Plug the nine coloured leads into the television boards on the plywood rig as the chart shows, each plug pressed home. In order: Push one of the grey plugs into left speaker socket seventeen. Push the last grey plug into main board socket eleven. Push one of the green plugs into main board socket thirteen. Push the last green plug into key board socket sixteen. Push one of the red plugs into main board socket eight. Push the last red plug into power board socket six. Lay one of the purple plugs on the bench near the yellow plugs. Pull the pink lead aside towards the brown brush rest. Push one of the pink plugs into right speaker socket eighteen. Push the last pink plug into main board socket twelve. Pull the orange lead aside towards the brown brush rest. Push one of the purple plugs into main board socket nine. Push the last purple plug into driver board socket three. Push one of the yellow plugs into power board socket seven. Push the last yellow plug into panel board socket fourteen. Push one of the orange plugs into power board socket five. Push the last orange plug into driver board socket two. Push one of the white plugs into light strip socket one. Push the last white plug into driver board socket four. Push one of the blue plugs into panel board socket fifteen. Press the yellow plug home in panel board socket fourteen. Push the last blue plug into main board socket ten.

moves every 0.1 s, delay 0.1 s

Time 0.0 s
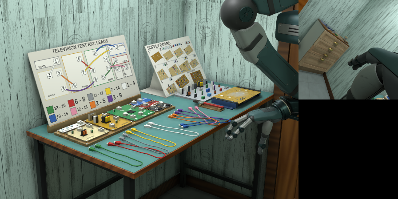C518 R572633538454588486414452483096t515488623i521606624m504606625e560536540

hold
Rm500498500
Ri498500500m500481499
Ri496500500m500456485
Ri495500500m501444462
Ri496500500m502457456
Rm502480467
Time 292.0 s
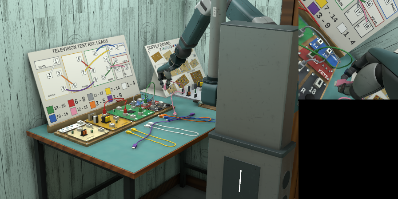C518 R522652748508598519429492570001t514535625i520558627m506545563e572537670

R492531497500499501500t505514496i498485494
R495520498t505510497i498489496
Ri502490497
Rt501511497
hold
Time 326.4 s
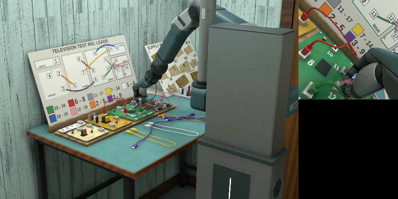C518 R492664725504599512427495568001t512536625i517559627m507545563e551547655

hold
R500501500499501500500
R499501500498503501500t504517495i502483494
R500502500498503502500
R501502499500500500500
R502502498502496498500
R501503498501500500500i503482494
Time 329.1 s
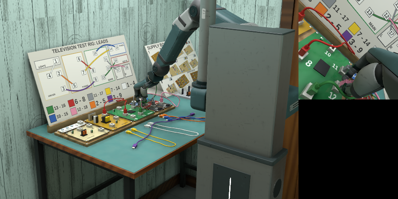C518 R493664725499599512431491572001t512536625i517559627m507545563e551547655

R499504498500498499500
R499505500501497498500
R499505501501497498500
R500505501500499499500
R501506501499502501500
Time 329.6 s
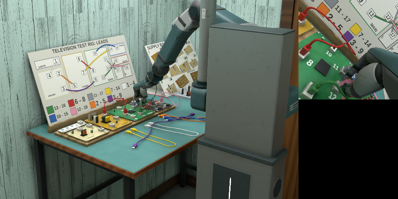C518 R492664725501599513429491570001t512536625i517559627m507545563e551548655

R501506500498503502500
R501506499498503502500
R501506499499501500500
R500506499500498499500
hold
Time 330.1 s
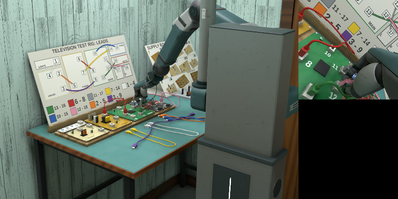C518 R492664725500599512430491571001t512536625i517559627m507545563e551548656

R500506499500499499500
R500506500
hold
hold
R500505500499501501500
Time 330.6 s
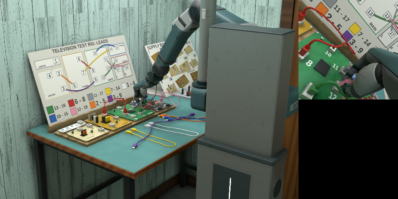C518 R492664725500599513430491571001t512536625i517559627m507545563e551548656

R500503500498503502500
R500502500497504503500i501484494
R500501500497505503500t505516495
R501501500497505503500
R500501501497504502500
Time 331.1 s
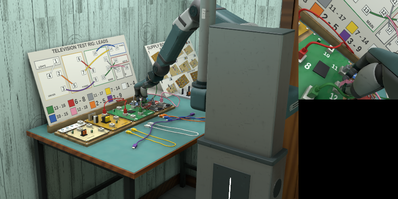C518 R492664725496600508436491577001t511536625i516559627m507545563e552547656

hold
R500501500500501501500
hold
hold
R499502500i503483494
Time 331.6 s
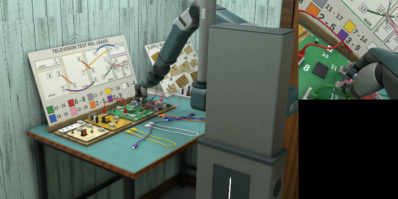C518 R492664725495600508437491578001t511536625i516559627m507545563e552547656

Rt505518495i503482494
R499502499499501501500t505518494
R500503498499502501500
R499504499500500500500
R499504500501498499500i502481493
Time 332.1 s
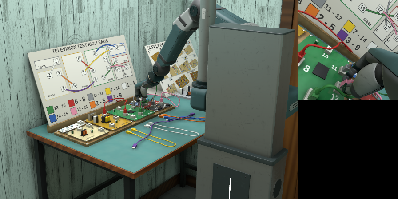C518 R492664725495600508438491578000t511537625i516559627m507545563e552547656

R499504499499501500500
R500505499498504502500
R500505500499502501500
R500506500500499499500
R499506500499500500500
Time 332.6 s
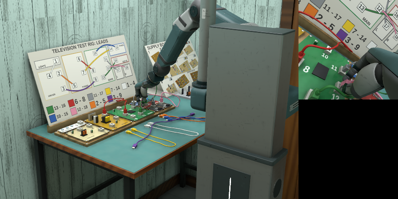C518 R492664725494600507439491579001t510536625i515559627m507545563e551548656

R500506499498502502500
R500506499499502501500
R500506499500500500500
R500506499500499499500
hold
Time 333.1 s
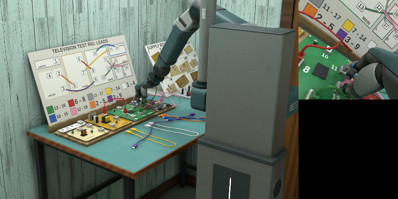C518 R492664725493600506440491580001t510536625i515559627m507545563e552548656

hold
R499502500
R499500500t506517495i503483494
R499500500t506516495
hold
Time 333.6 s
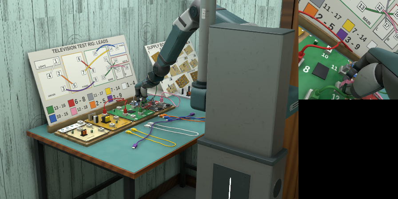C518 R492664725494600506440492579001t511536625i516559627m507545563e552548656

hold
Rt505515496i502485495
Rt505509497i502491496m500499503
Rt504499499i500500498m500499504
Rt505494499i500505499m500499510
Ri499505499m500499510
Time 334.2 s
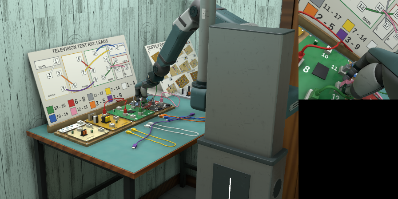C518 R492664725494600506440491579003t513534624i516561626m507544567e552548656

Rt503494500i499504500m499500509
Rt502496500i500503500m499500506
Rt501497500i499501500m499501504
R500500500502497498500i500499500
R500499500508487492500
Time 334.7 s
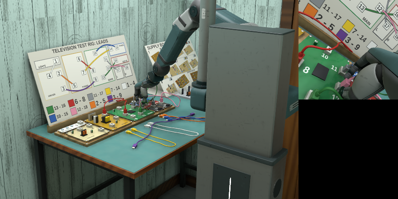C518 R492664725494600507439491579011t516528624i515566626m506544576e551548656

R500499500512481488500m500500501
R500499500508487492500t499501500
Ri500498499m500500499
hold
R500500500500500500500t499501501
